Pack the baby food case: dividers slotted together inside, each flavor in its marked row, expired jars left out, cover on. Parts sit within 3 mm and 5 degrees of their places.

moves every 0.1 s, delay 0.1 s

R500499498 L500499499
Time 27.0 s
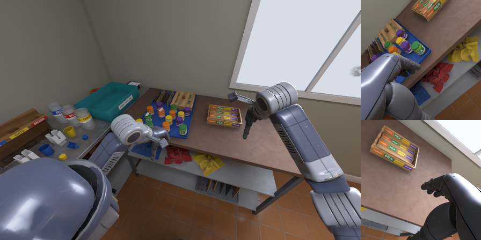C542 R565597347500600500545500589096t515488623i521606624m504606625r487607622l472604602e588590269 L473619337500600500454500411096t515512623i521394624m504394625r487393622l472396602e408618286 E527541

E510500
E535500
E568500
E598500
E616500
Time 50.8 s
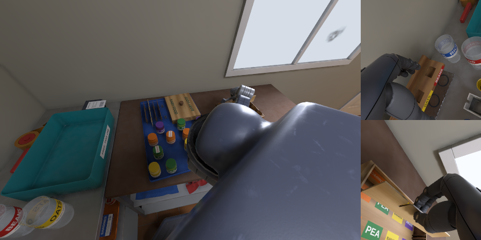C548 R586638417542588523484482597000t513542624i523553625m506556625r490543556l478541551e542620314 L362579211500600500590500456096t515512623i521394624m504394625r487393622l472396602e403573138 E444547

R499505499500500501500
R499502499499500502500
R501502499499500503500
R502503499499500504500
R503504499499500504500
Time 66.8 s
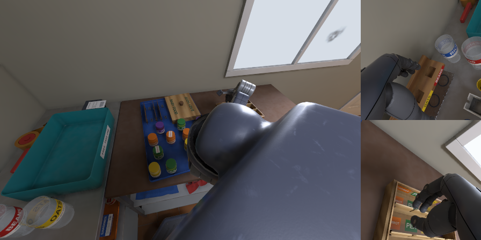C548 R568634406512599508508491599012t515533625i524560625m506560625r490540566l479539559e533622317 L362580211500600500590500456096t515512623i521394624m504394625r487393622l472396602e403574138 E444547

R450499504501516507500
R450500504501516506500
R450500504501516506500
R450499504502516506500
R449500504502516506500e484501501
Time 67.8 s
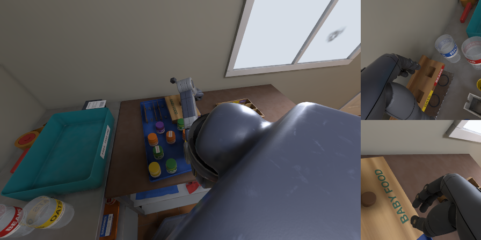C548 R511634411495599515566492575012t515533625i524560625m506560625r490540566l479539559e510625316 L362579211500600500590500456096t515512623i521394624m504394625r487393622l472396602e403574138 E444547

R449500503504516505500
R449499503504516505500
R450499504504516504500
R449500504505516504500
R449500503506516504500
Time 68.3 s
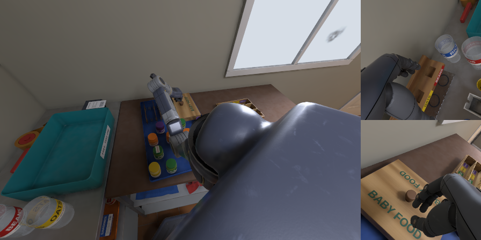C548 R482634414494597524586493551012t515533625i524560625m506560625r490540566l479539559e497619322 L362580211500600500590500456096t515512623i521394624m504394625r487393622l472396602e403574138 E444547

R450501503506516504500
R457509503504514503500
R467518502503511503500
R482521501502506502500
R495518500
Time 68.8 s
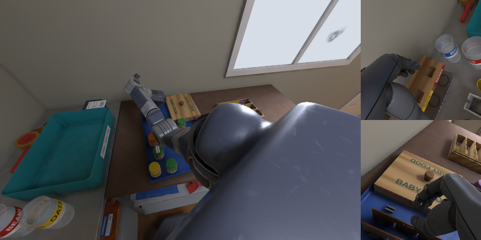C548 R459639416496594534596494527012t515533625i524560625m506560625r490540566l479539559e481606328 L362580211500600500590500456096t515512623i521394624m504394625r487393622l472396602e404574137 E444547

R501510499
hold
hold
hold
R501506500
R500512500
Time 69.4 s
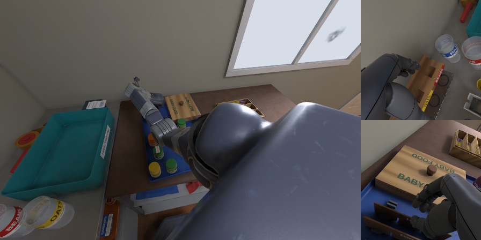C548 R459643416496594534596494527012t515533625i524560625m506560625r490540566l479539559e480605327 L362580211500600500590500456096t515512623i521394624m504394625r487393622l472396602e404574137 E444547

R501514500
R501514500
R501513499
R501510499
R501506499
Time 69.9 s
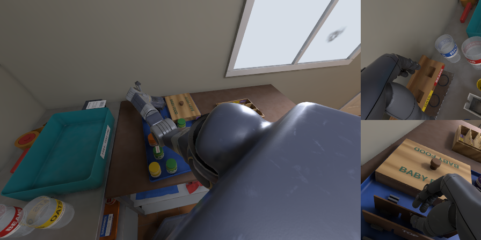C548 R458650417496594534596494527012t515533625i524560625m506560625r490540566l479539559e479605327 L362580211500600500590500456096t515512623i521394624m504394625r487393622l472396602e403574137 E444547

hold
hold
hold
Rt500506500i500495500m500495500
R501500500
Rt500506500i500495500m500495500
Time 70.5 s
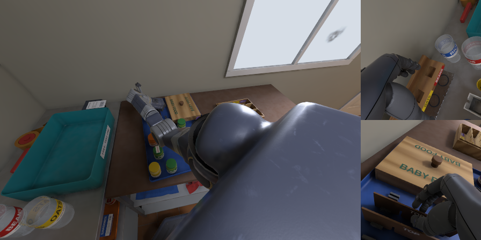C548 R458652417496594534596494527006t515536625i524557626m506557625r490540566l479539559e479605327 L362580211500600500590500456096t515512623i521394624m504394625r487393622l472396602e403574137 E444547

Rt500506500i500495500m500495500
Rt500503499i499497500m500499500
Rt500510496i498496498m500497498r500500499l500500499
Rt501517493i498493497m499494496r500500497l500500497
R501498499t502522491i498491496m499491495l501500497
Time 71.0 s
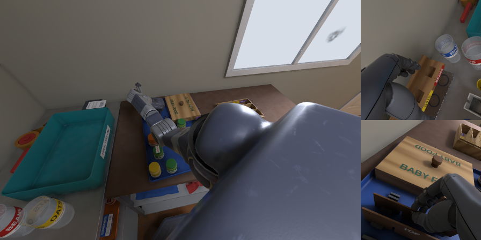C548 R458652417496594534596494527000t515540625i524554626m506554625r490540565l478539559e479605327 L362580211500600500590500456096t515512623i521394624m504394625r487393622l472396602e403574137 E444547

R501490499t502520492r500500497
R502480499i497490496r500500497l501501498
R506466499l501501498
R513457500r500500497l500500498
R525459500l500500498
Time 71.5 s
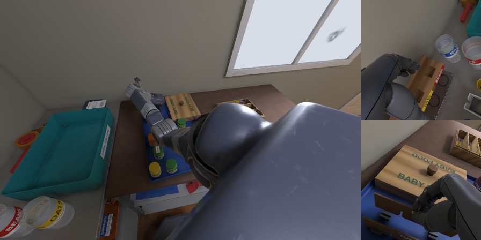C548 R460641417496594534596495527000t515541624i523554626m506554625r490540561l479540555e480606327 L362580211500600500590500456096t515512623i521394624m504394625r487393622l472396602e404574137 E444547

R537466500499501500500r500501497l500500498
R547479500e523511503
R552490500499500499500l500501498
R553497500498500499500r499501499
R553499500
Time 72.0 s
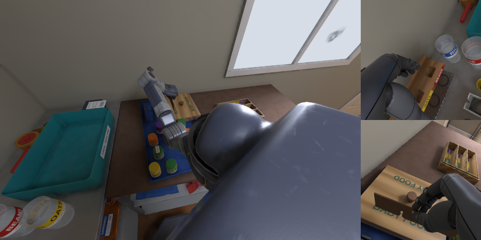C548 R483629416496595532596495527000t515541624i523554626m506554625r490541557l479541552e490611328 L362580211500600500590500456096t515512623i521394624m504394625r487393622l472396602e403574137 E444547

R554500500
R554500499499501500500r500501499l500501500
R554499499
R554499500499500499500
R554500500
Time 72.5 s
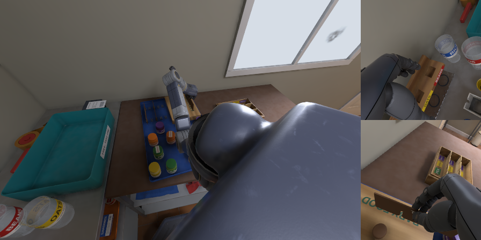C548 R512628416497595530596495526000t515541624i523554626m506554625r490542556l478542551e502617326 L362580211500600500590500456096t515512623i521394624m504394625r487393622l472396602e403574138 E444547

R553500500
R553500499499501500500
R553499499
R554499500
R554499500499500499500e521498503
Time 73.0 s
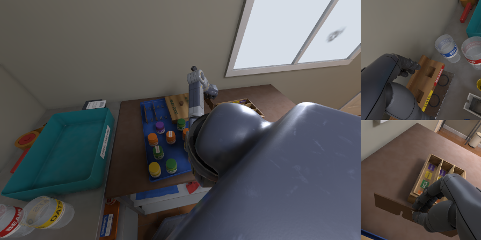C548 R541629416497596529597495526000t515541624i523554626m506554625r490542556l478542551e512619325 L362580211500600500590500456096t515512623i521394624m504394625r487393622l472396602e403574138 E444547

R554499499e522496505
R553499499
R553499499499501500500
R553499499
R553499499
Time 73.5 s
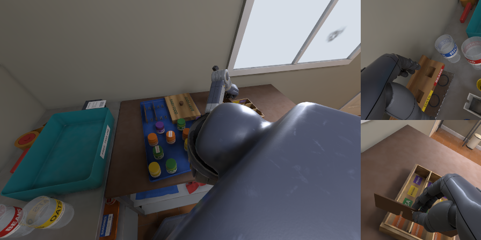C548 R571628416498596526597495525000t515541624i523554626m506554625r490542556l478542551e523616328 L362579211500600500590500456096t515512623i521394624m504394625r487393622l472396602e403574138 E444547

R553500499499500499500
R554499499
R553499499
R550502499500501499500
R544506499
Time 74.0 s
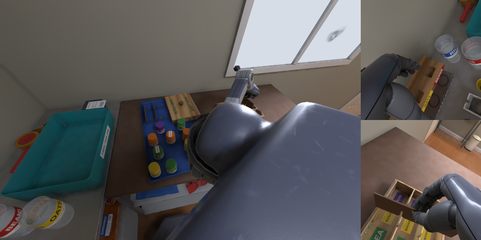C548 R600629416499597525597495525000t515541624i523554626m506554625r490542556l478542551e536608332 L362579211500600500590500456096t515512623i521394624m504394625r487393622l472396602e403574138 E444547

R528511499
R511514499500500500500
R502510500
hold
hold
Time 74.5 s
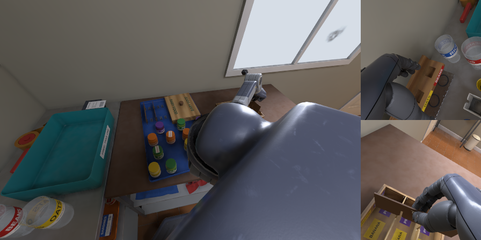C548 R611634416499597524597495525000t515541624i523554626m506554625r490542556l478542551e542603333 L361579211500600500590500456096t515512623i521394624m504394625r487393622l472396602e403574138 E444547

hold
R500502500502500500500
R499505501503500500500
R499507501
R499508501
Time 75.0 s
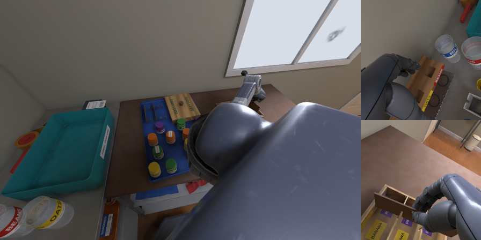C548 R610636417499596527597494525000t515541624i523554626m506554625r490542556l478542551e542604332 L362579211500600500590500456096t515512623i521394624m504394625r487393622l472396602e403573138 E444547

R500508500
R500507500
R500504500502500500500
R500502499503500500500
R501503498505500501500
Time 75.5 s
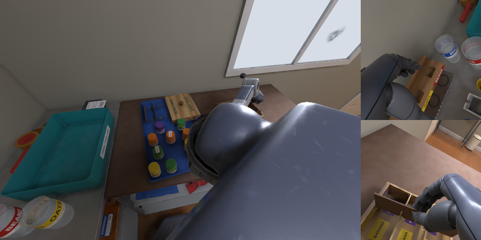C548 R610640417499596528597494525000t515541624i523554626m506554625r490542556l478542551e541605332 L362579211500600500590500456096t515512623i521394624m504394625r487393622l472396602e403574138 E444547

R501505497506500502500
R501506496505500502500
R501506496504500501500
R501503498503500500500
hold
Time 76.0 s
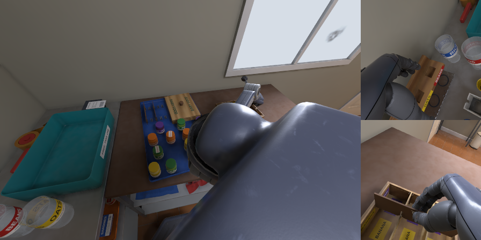C548 R610642416497593536597494524000t515541624i523554626m506554625r490542556l478542551e540609329 L361579211500600500590500456096t515512623i521394624m504394625r487393622l472396602e403574138 E444547

hold
hold
R501503498501501500500
R501508498502501501500
R501513498
R501515498
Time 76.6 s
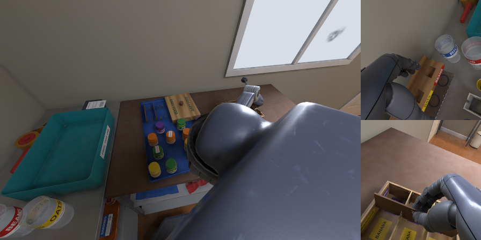C548 R610644416497592538597494523000t514541624i523554626m506554625r490542556l478542551e540610328 L361579211500600500590500456096t515512623i521394624m504394625r487393622l472396602e403573138 E444547

R500515499
R501511499
R501506499
hold
hold
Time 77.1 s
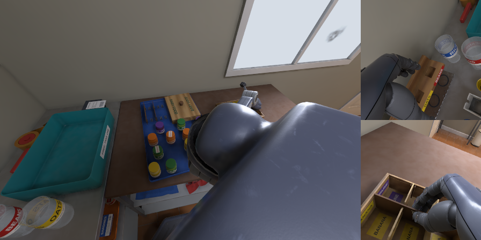C548 R611651416497592539597494523000t515541624i523554626m506554625r490542556l478542551e540611327 L361579211500600500590500456096t515512623i521394624m504394625r487393622l472396602e403574138 E444547

Rt502518493
Rt501514495i499492497m500493497
R500499499t500505499i500497499m500498499
Rt500499500i500501500m500501500
Rt500498500i499502500m500502500
Rt500497500i500503500m500503500
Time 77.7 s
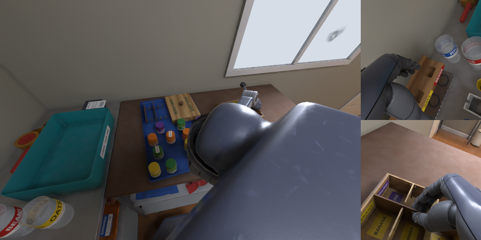C548 R610651416497592539597494523000t514540625i523555626m506555625r490542556l478542551e540611327 L362579211500600500590500456096t515512623i521394624m504394625r487393622l472396602e403574138 E444547

Rt500496500i500504500m500504500
Rt500495500i500504500m500504500r500500503l501498502
R501498499i500503500r500499504l500499503
R501496499i501501500r500498507l501498505
R500489499l500499503
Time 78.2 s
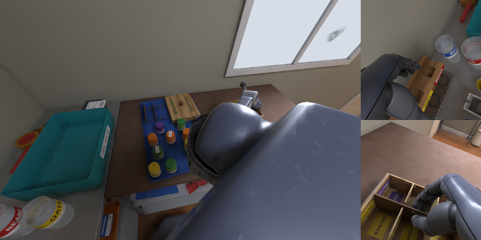C548 R610651416497592538597494523011t514534625i523560626m506560625r490542559l478541553e540611327 L362579211500600500590500456096t515512623i521394624m504394625r487393622l472396602e403573138 E444547

R499481499t501500500r500501503
R493469499r500500502l500500502
R484462499r500500502
R469470499499499500500e488507498
R457483498l500500502
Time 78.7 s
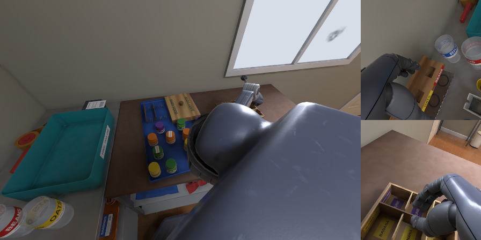C548 R607638416497592539597494523012t515533625i524560626m506560625r490541565l478540557e537611328 L361579211500600500590500456096t515512623i521394624m504394625r487393622l472396602e402574138 E444547

R451492498
R449497499l501500501
R449500499
R449501498r500499501
R449500498499499500500
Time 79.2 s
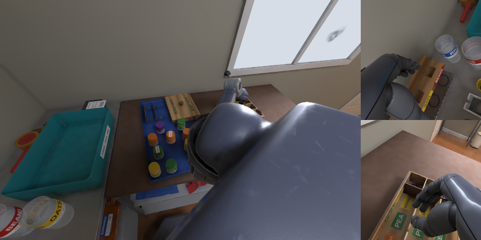C548 R580633416497592538597493524012t515533625i524560626m506560625r490541565l479540559e526619324 L362579211500600500590500456096t515512623i521394624m504394625r487393622l472396602e403573138 E444547

R449500498
R449500499
R449500499
R449499499
R449500498499499501500
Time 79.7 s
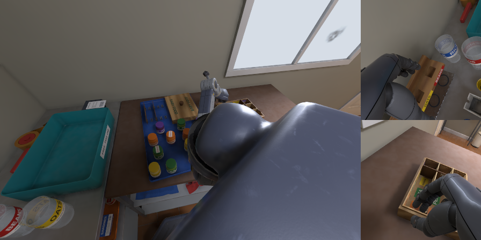C548 R552633415497593537597493524012t515533625i524560626m506560625r490540566l479540559e515623320 L362579211500600500590500456096t515512623i521394624m504394625r487393622l472396602e403573138 E444547

R449500498e488500500
R449499499499500500500
R450499499
R450500499
R449500499
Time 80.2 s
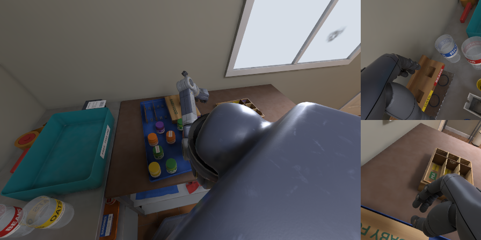C548 R523633415497593536597494525012t515533625i524560626m506560625r490540566l479540559e507623319 L362579211500600500590500456096t515512623i521394624m504394625r487393622l472396602e403573138 E444547

R449499499499499501500
R449499499
R450499498
R450499498
R449499499500499500500
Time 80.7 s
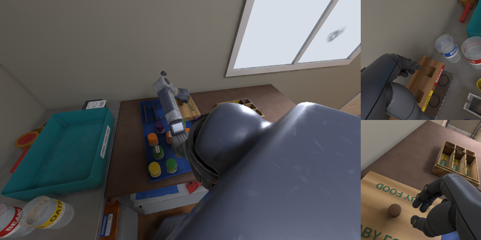C548 R494633415496593536597494525012t515533625i524560626m506560625r490540566l479540559e497619322 L362579211500600500590500456096t515512623i521394624m504394625r487393622l472396602e403573138 E444547

R449500499
R450500499
R450499499499500500500
R451500498
R458509498
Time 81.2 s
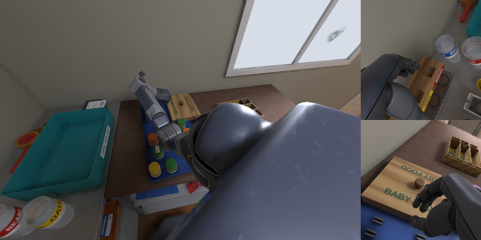C548 R466634414497594535596494526012t515533625i524560626m506560625r490540566l479540559e483609326 L362579211500600500590500456096t515512623i521394624m504394625r487393622l472396602e403573138 E444547

R467519499500499501500
R482521499
R495517499
R501509500
hold
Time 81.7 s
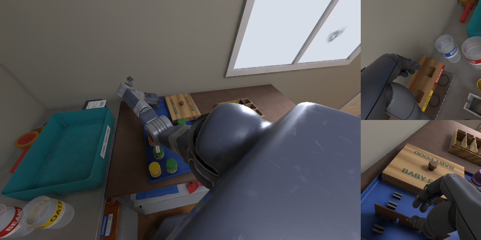C548 R451642414496594535596494527012t515533625i524560626m506560625r490540566l479540559e475601327 L362579211500600500590500456096t515512623i521394624m504394625r487393622l472396602e404574137 E444547

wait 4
R502500500
hold
hold
hold
R502506500
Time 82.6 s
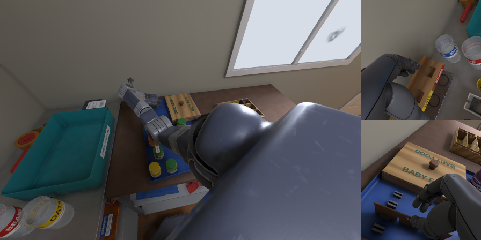C548 R451643414496594535596494527012t515533625i524560626m506560625r490540566l479540559e475601327 L362579211500600500590500456096t515512623i521394624m504394625r487393622l472396602e403573137 E444547

R501512500
R501514500
R501513500
R502513500
R502511499
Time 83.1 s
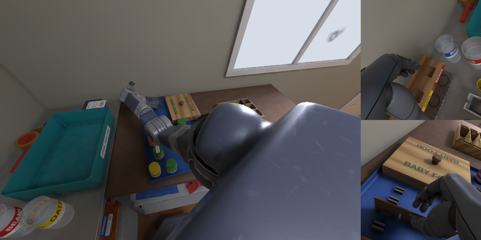C548 R451650415496594535596494527012t515533625i524560626m506560625r490540566l479540559e475601327 L362579211500600500590500456096t515512623i521394624m504394625r487393622l472396602e404573137 E444547

R501505499
R501501499
hold
hold
Rt500506500i500494500m500495500
R501500500
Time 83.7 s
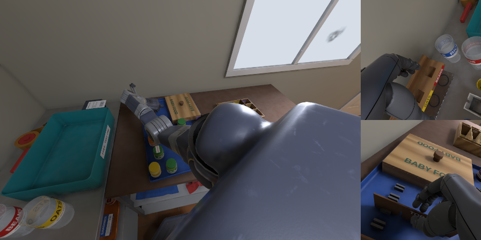C548 R451652415496594535596494527011t515534625i524560626m506560625r490540566l479540559e475601328 L362579211500600500590500456096t515512623i521394624m504394625r487393622l472396602e404574137 E444547

Rt500506499i500494499m500495500
Rt500506499i500494499m500495500
Rt500501500i500499500m500495500
Rt500505498i499498499m500499499r500500499
Rt501513495i498495498m499497497r500500497l500500498
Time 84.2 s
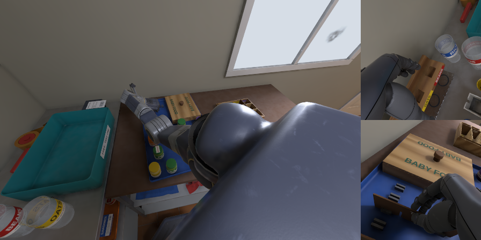C548 R451652415496594535596494527000t515538625i524554626m506553626r490540566l479540559e475601328 L362579211500600500590500456096t515512623i521394624m504394625r487393622l472396602e404573137 E444547

R501498499t502520491i498491496m499493495
R501491499t502519492i498490496r500500497l500500497
R502481499m500492496r500500497
R506468499i497490496r500500497l501501498
R511459499r500500497l501501498
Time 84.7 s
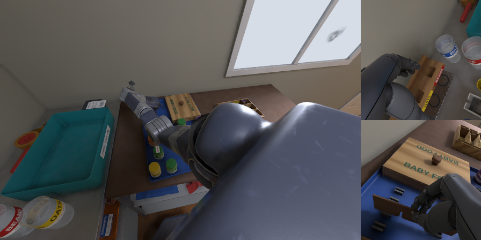C548 R451646415496594535596495527000t515541624i524553625m507554625r490540562l479540556e475601327 L362579211500600500590500456096t515512623i521394624m504394625r487393622l472396602e404573137 E444547

R522459499499500500500r500500497l500501498
R534465500
R544477500498501499500r500501497l500500498
R549488499
R551496499l500501498
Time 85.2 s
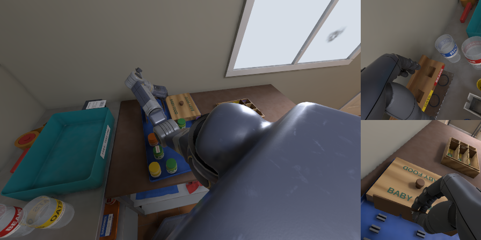C548 R468628414496594533596495526000t515541624i524553625m507554625r490540558l479541553e482607328 L362579211500600500590500456096t515512623i521394624m504394625r487393622l472396602e403573138 E444547

R552499500499500500500e527516498
R552499500r499502499
R552500499499501499500
R552500499499501499500
R552499499
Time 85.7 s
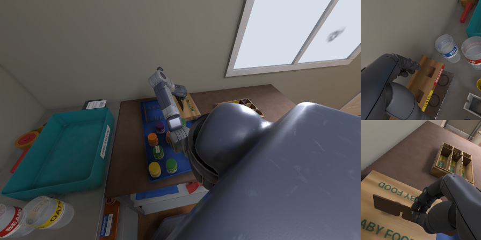C548 R496628414497595531596495526000t515541624i524553625m507554625r490542556l478542551e496616325 L362579211500600500590500456096t515512623i521394624m504394625r487393622l472396602e403574137 E444547

R551499499
R552500499499500500500
R552500500499501499500
R552500500499501499500
R551499499
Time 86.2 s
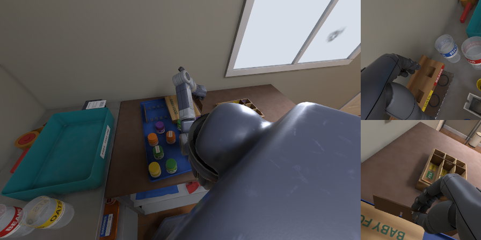C548 R524628414498596529597494525000t515541624i524553625m507554625r490542556l478542551e506620323 L362579211500600500590500456096t515512623i521394624m504394625r487393622l472396602e403574138 E444547

R551499499499500500500
R552500499
R552500499499501499500e520498503
R551499499
R551499499
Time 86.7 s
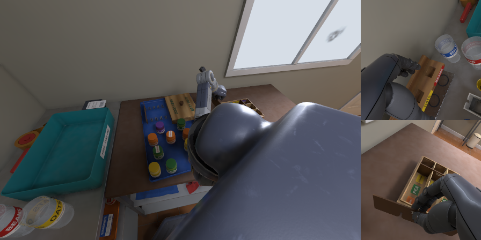C548 R553628413499596527597494525000t515541624i524553625m507554625r490542556l478542551e516620324 L362579211500600500590500456096t515512623i521394624m504394625r487393622l472396602e403574138 E444547

R552499499499500500500
R552499499
R552499499
R550500498500501499500
R547503498499501499500
